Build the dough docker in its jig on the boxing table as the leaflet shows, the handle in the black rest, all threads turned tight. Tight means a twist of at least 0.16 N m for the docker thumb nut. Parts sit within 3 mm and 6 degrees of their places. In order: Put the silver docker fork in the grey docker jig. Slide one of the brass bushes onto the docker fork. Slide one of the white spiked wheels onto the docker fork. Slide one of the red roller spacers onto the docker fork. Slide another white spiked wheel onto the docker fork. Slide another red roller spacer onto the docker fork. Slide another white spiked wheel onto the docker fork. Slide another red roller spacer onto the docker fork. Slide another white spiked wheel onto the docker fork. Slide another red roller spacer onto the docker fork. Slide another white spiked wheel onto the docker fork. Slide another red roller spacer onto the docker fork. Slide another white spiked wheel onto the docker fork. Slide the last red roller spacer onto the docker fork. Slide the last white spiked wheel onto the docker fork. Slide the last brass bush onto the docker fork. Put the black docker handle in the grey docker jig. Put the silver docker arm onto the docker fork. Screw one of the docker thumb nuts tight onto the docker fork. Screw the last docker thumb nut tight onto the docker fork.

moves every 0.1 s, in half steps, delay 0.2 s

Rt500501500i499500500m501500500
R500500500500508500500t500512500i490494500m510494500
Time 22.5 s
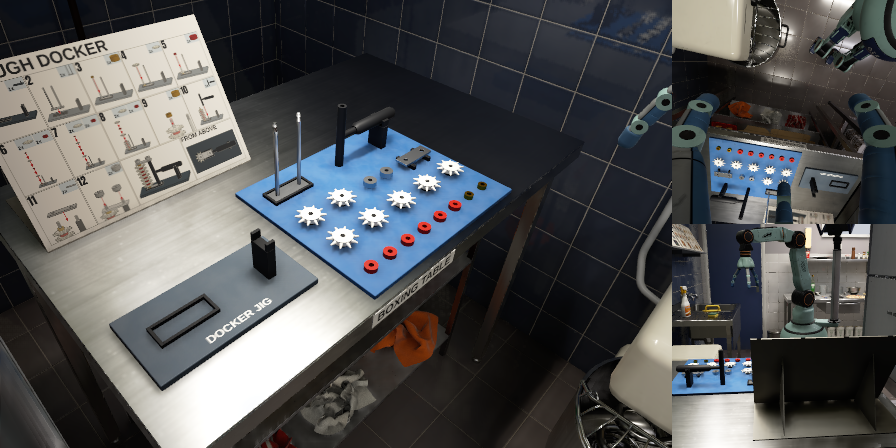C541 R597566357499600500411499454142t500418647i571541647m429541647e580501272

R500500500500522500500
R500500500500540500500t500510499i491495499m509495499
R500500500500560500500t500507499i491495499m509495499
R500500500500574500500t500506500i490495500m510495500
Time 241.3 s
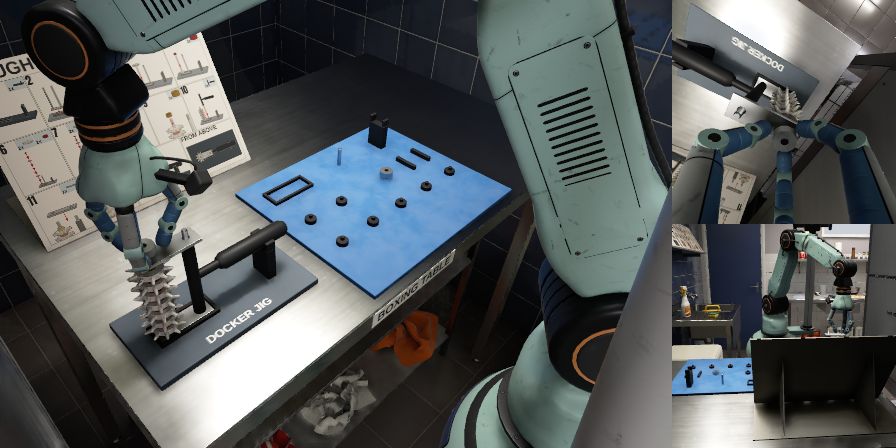C541 R445605360500600500437500423032t500476646i520512646m479512646e525510344

R501500498500390500500
R501500498500390500500
R500500500500390500500
R500500500500390500500
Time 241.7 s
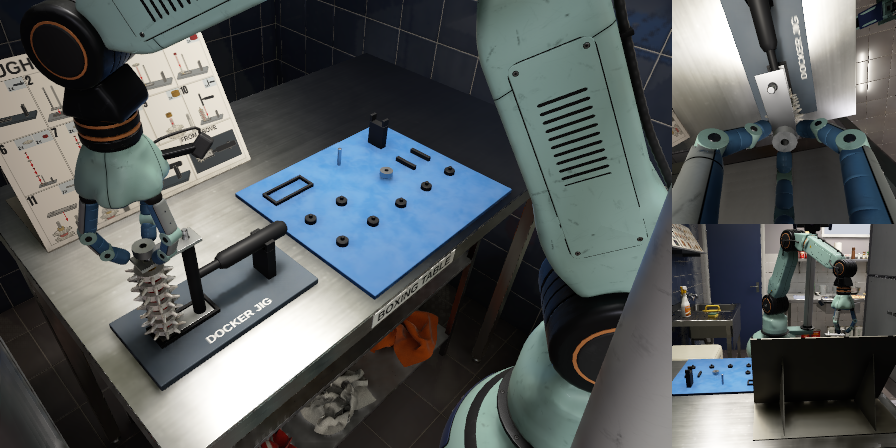C541 R445605360500600500514500401032t500476646i520512646m479512646e525510344

R500500500500396500500
R500500500500436500500
R500500500500478500500
hold
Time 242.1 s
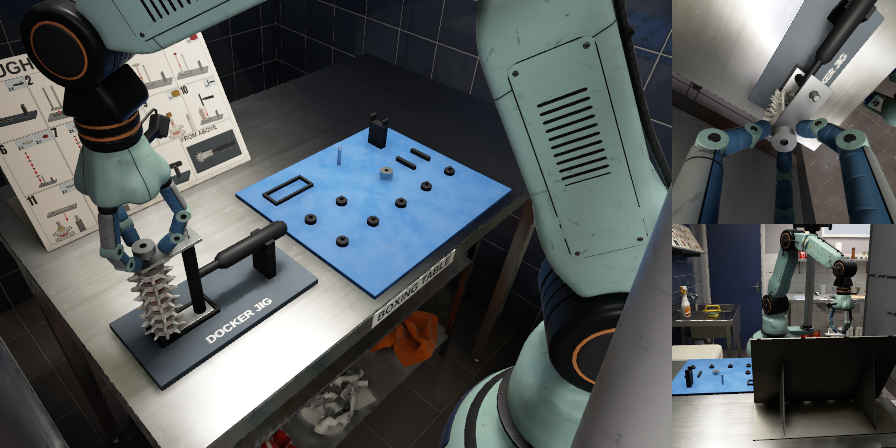C541 R445605360500600499582500442032t500476646i520512646m479512646e525510344

hold
R500500500500506500500t500504500i496498500m503498500
R500498500500512500500
R500498500500514500500t500504500i496498500m503498500
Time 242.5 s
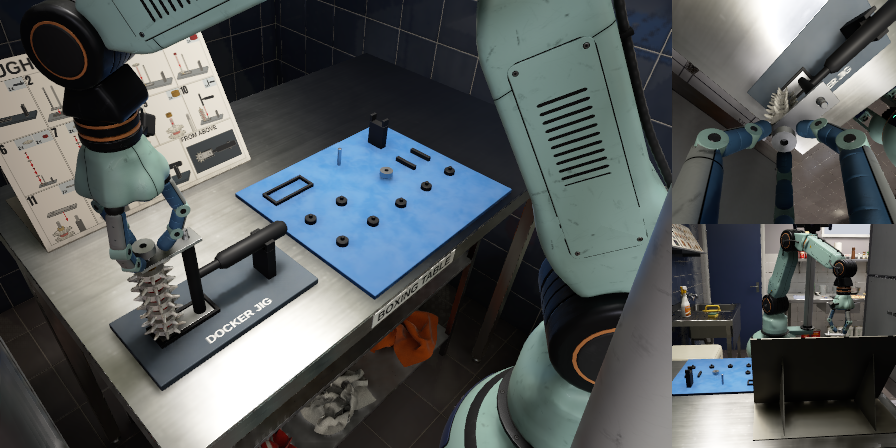C541 R445605360500600499587500451032t500476646i520512646m479512646e525510344

R500500500500518500500t500504500i497498500m504498500
R500500500500536500500t500502500i497498499m503498499
R500500500500558500500t500503498i494497497m505497497
R500500500500586500500t500504498i492497496m505496497
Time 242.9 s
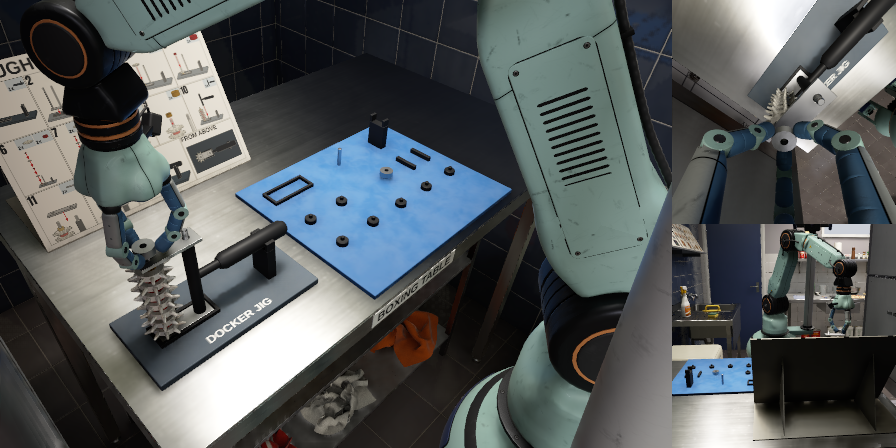C541 R445605360500600499581500442024t500480646i517510647m483510646e525510344

R500500500500606500500t500505498i491497496m505495497
R498500499500614500500t500505498i491497496m506495497
R498500499500616500500t500506497i490497495m508495496
R498500499500618500500i489497495m508494496
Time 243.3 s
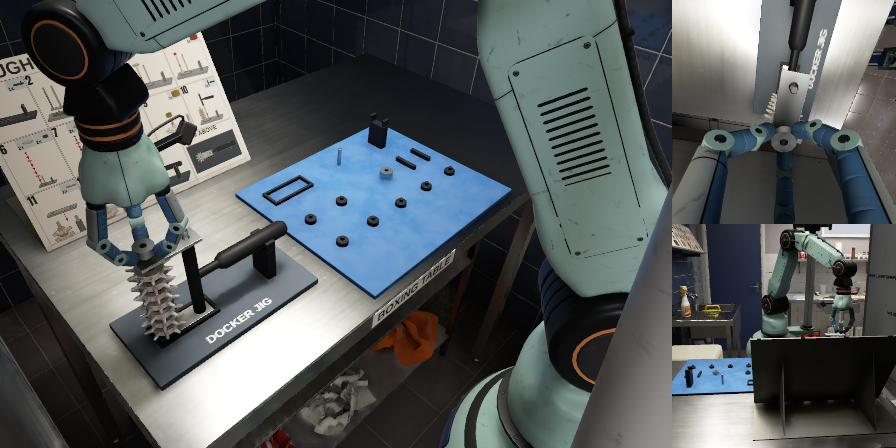C541 R445605360500600500533500406022t500481646i517508646m484510646e525510344

R500500500500618500500
R500500500500618500500
R500498500500618500500i490497496
R500498500500618500500
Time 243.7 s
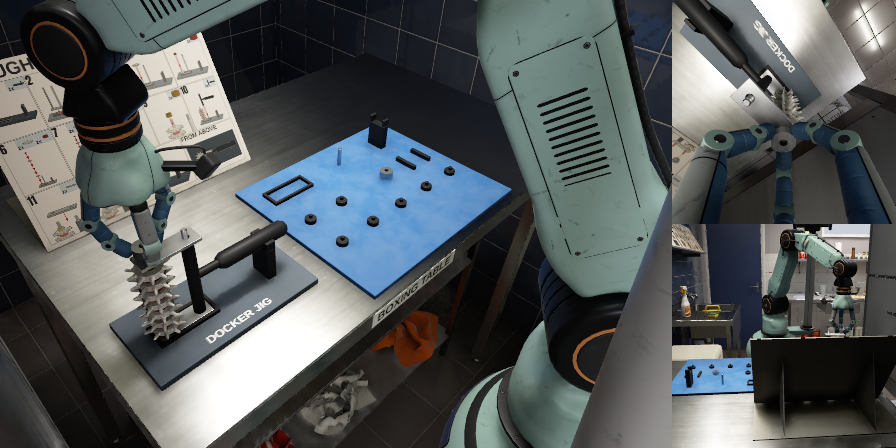C541 R445605360500600500448500414021t500481646i516508646m484509646e525510344

R500500500500616500500
R500500500500618500500
R499500502500618500500
R499500502499618502500
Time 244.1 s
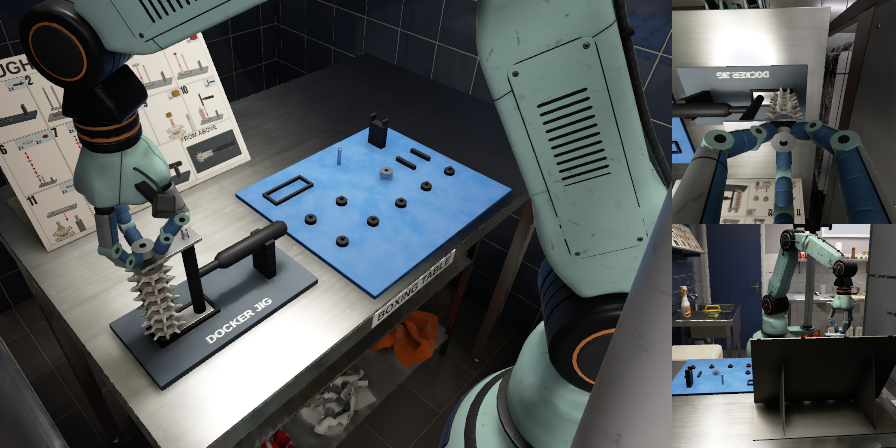C541 R445605359500600500401500486021t500481646i516508646m483509646e525510344

R502500501499618502500
R502498501500618500500
R500500500500618500500
R500500500500618500500
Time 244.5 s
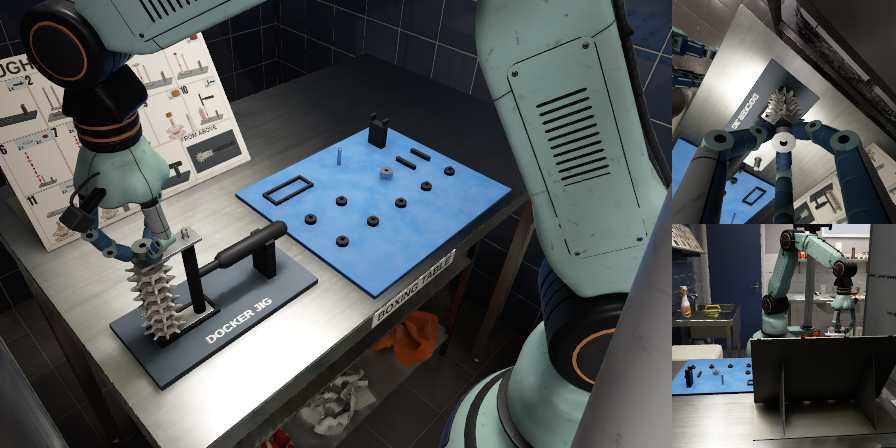C541 R445605360500600500427500568021t500481645i516508646m484509646e525510344

R500498500500616500500
R500500500500618500500
R500500500502616501500
R500500500502618501500
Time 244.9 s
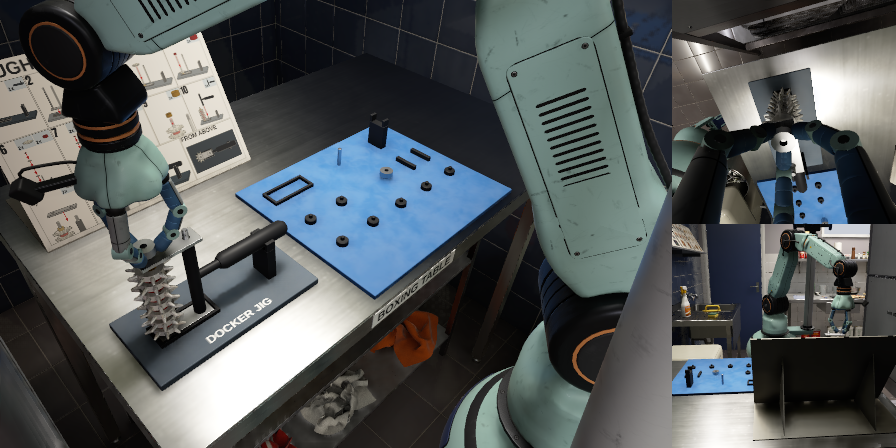C541 R445605360500600500506500600021t500481645i516508646m483509646e525510344

R500500500500618500500i490498496m509495496
R500498500499618502500
R501498498500612500500
R501500498500568500500
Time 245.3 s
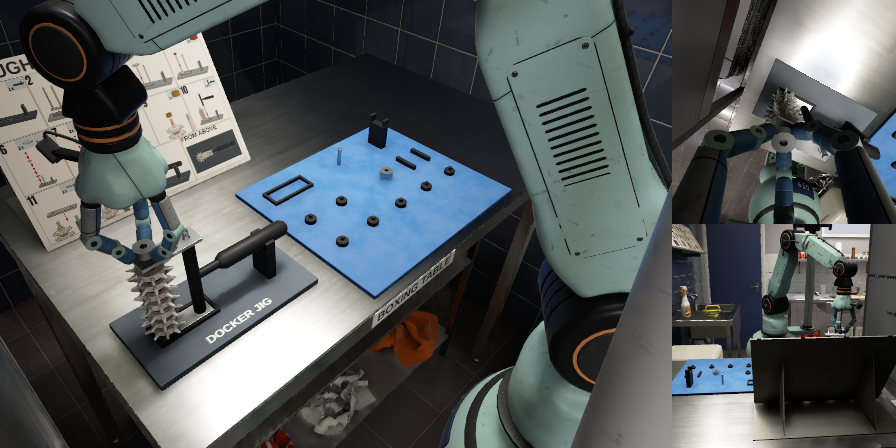C541 R445605360500600500581500559021t500482645i516509646m483509646e525510344

R500500500500524500500
Rt500504498i492498496m507495496
Rt500503499i493500497m506496497
hold
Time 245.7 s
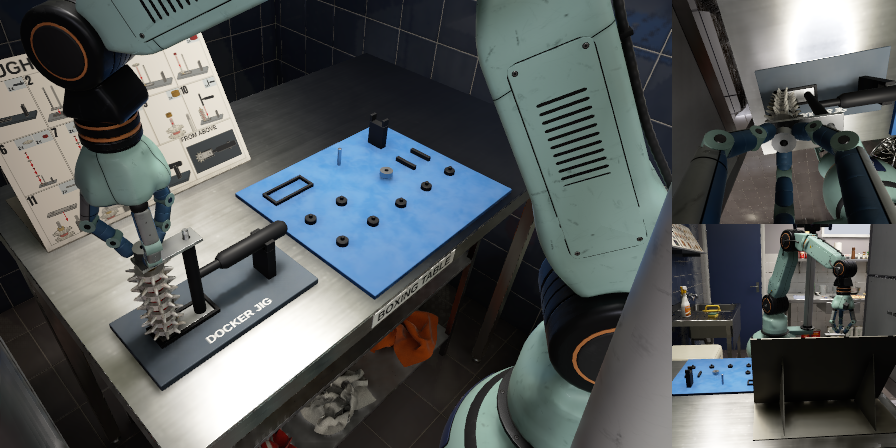C541 R445605360500600500600500510021t500482645i516509646m483510646e525510344

hold
hold
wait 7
R500500500500496500500t500503499i494499498m505497498
R500500500500488500500t500501499i498499499m502499499
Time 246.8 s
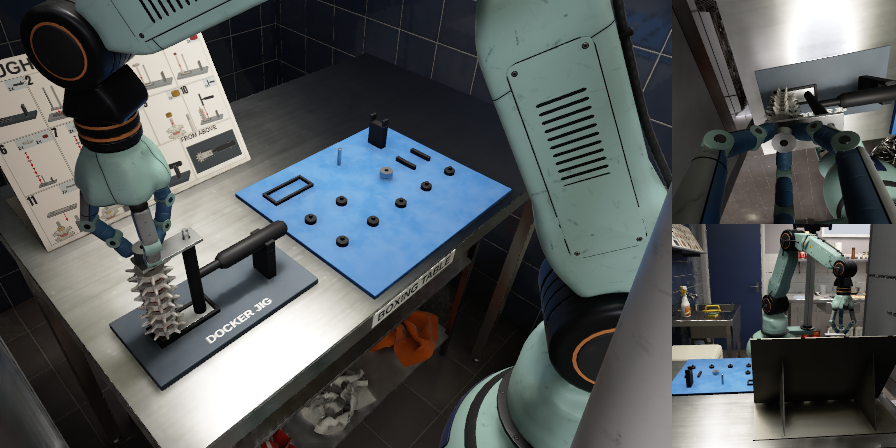C541 R445605360500600500600500510022t500481646i516510646m483510646e525510344

R500498500500468500500t500499500i501500500m499500500
R500500500500444500500t500497500i503501500m498502500
R500500500500418500500
R500500500500400500500i502501500
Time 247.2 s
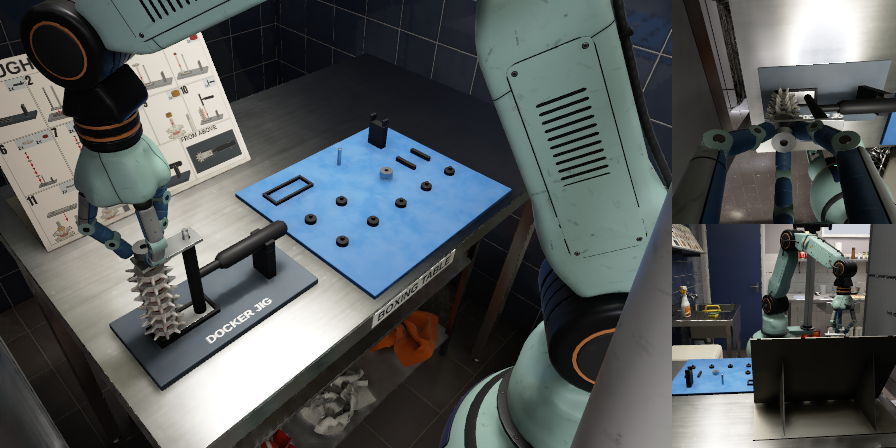C541 R445605360500600500596500527024t500480646i517510646m482510646e525510344

R500500500500392500500
R500500500500390500500t500499500i502501500m499500500
R500500500500390500500t500498501
R500500500500390500500i502501501m499501501
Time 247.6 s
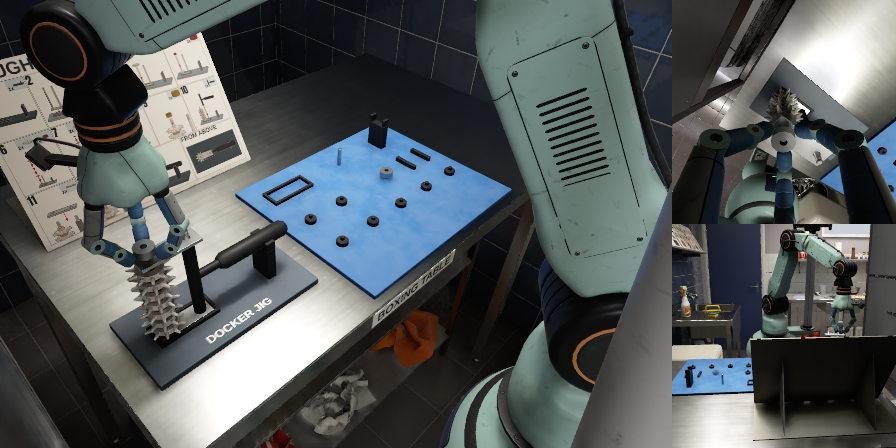C541 R445605360500600500552500585028t500478646i519511646m481511646e525510344

R500500500500392500500
R500500500500390500500t500499500m499501500
R500500500500390500500
R500500500500390500500
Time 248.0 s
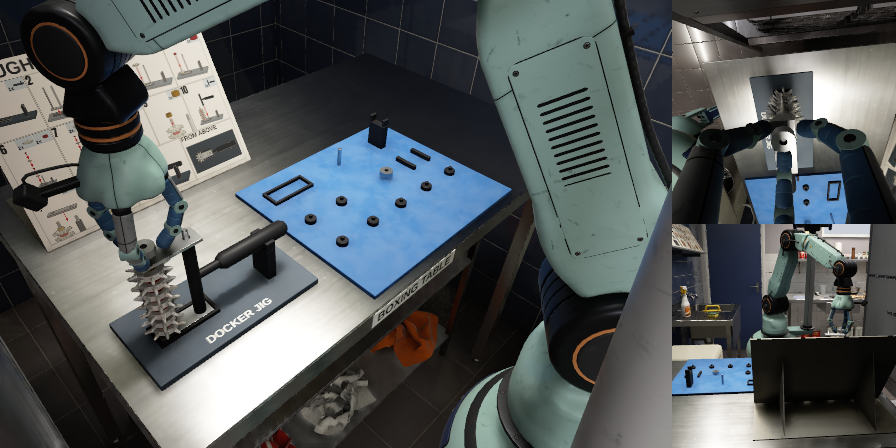C541 R445605360500600500473500596032t500476647i521512647m480512647e525510344

R500500500501390498500
R500500500501390498500
R498500499500390500500
R500500500500390500500
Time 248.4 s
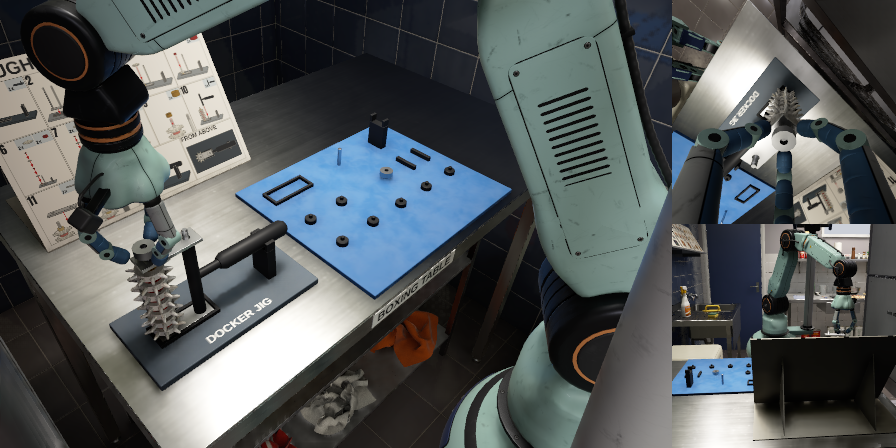C541 R445605360500600500410500545033t500476646i521512647m479513646e525510344

R500500500500390500500
R500500500501390498500
R500500500501390498500
R500500500500392500500
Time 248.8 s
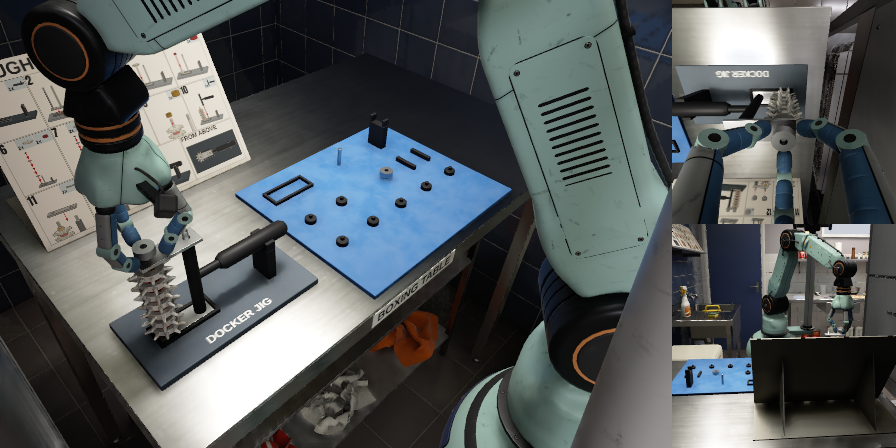C541 R445605360500600500407500464033t500476646i521512647m479513646e525510344

R500500500500390500500
R500500500501390498500
R500500500501390498500
R500500500500390500500
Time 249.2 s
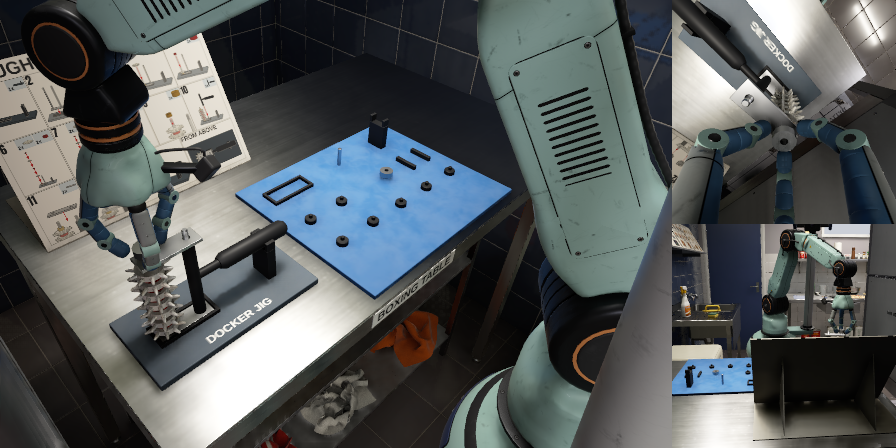C541 R445605360500600500463500407033t500476646i521512647m479513646e525510344

R500500500500390500500
R500500500500390500500
R500500500500390500500
R500500500500398500500
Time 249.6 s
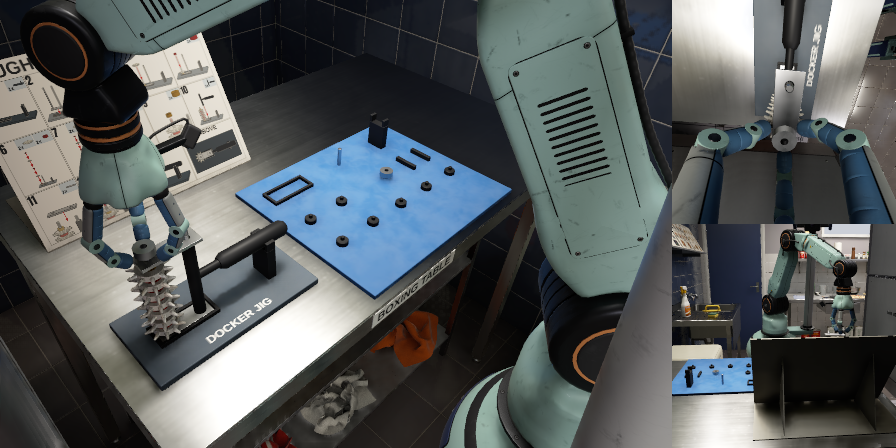C541 R445605360500600500544500410033t500476646i521512647m479513646e525510344

R500500500500436500500
hold
hold
R500500500500500500500
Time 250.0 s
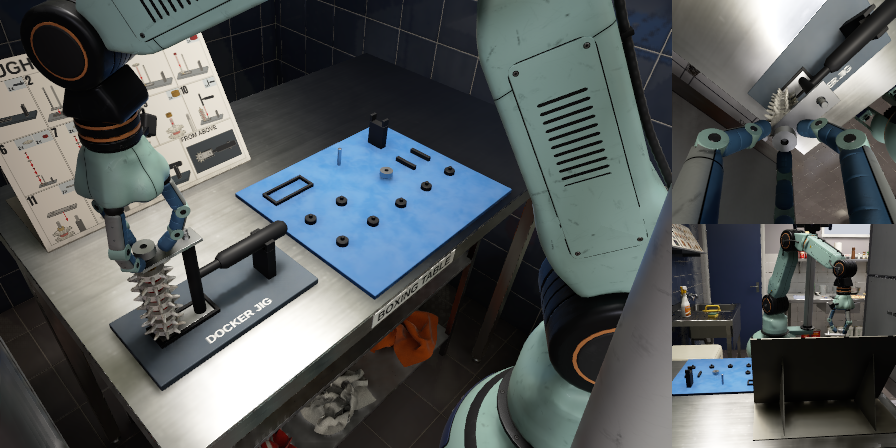C541 R445605360500600500587500450033t500476646i521512647m479513646e525510344

hold
Rt500505500i495497500m503498500
R500500500500506500500
R500500500500512500500t500505500i495497499m503498500
R500500500500514500500t500503500m503498500
R500500500500518500500t500501500i497498499m501499500
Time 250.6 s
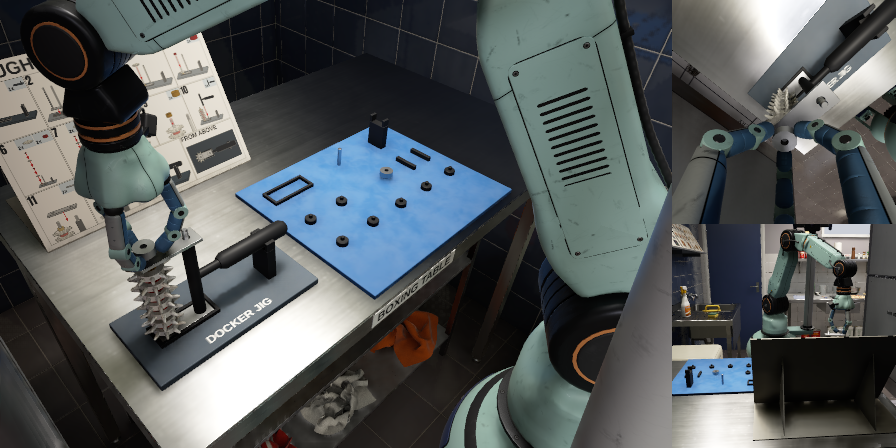C541 R445605360500600500585500448025t500480647i518510647m481511646e525510344

R500500500500536500500t500504498i493496497m505497498
R500500500500558500500t500505497i491496496m506496497
R500500500500584500500
R498500499500604500500
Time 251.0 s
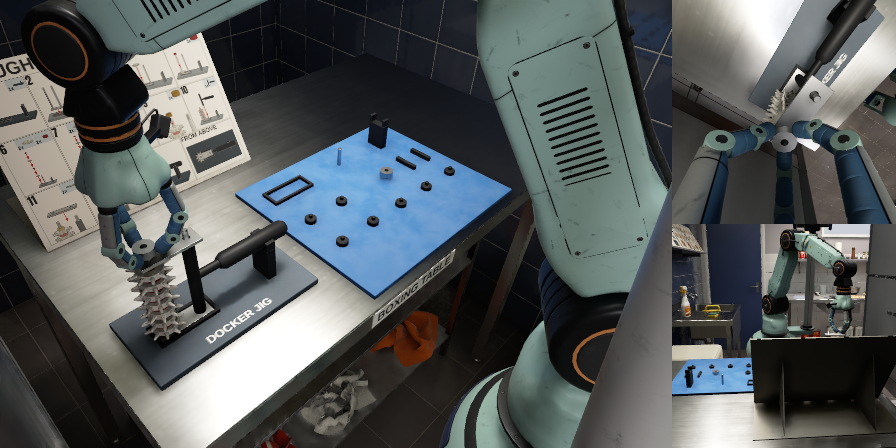C541 R445605360500600500572500430022t500482646i517508647m483510646e525510344

R498498499500614500500t500505498i490497496m506495497
R500498500500618500500t500506498i489497495m507495496
R500500500500620500500t500507497i488497494m509494495
R500500500500618500500i488497495
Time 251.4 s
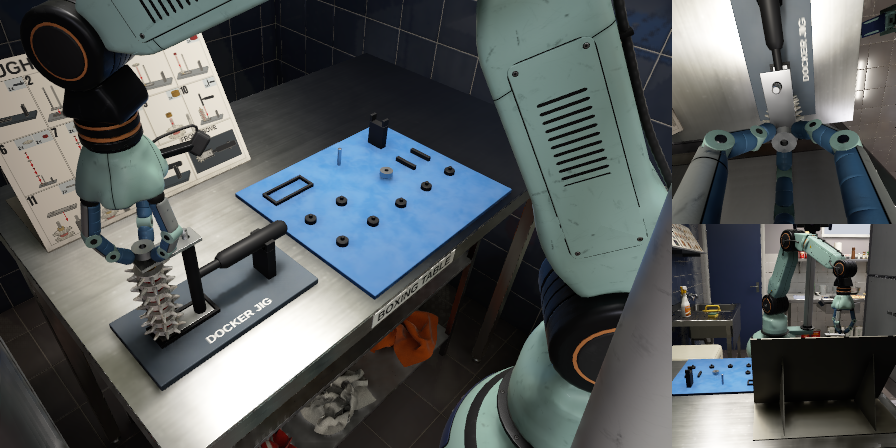C541 R445605360500600500502500400021t500482646i517508646m483510646e525510344

R498498499500618500500
R498498499500618500500
R500500500500618500500
R500500500499616502500
